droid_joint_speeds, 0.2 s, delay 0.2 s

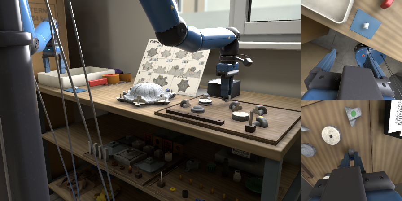R joints 24 26 67 0 -92 -97, 546 -423 59, 0 0 -100, 96 -30 0, 18. L joints 29 10 101 0 -111 -29, 439 414 120, 0 0 -100, 0 -100 0, 94. Torso joints 734. Base. Camera -498 -594 296, 87 43 -25, 44 -90 -1

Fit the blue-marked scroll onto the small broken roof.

[-0.25, -0.03, 0.12, 0.02, -0.11, 1.46, 0.92, -0.01, 0.00, 0.01, 0.00, 0.00, 0.00, 0.00, 0.000, 0.000, 0.000, 0.00]
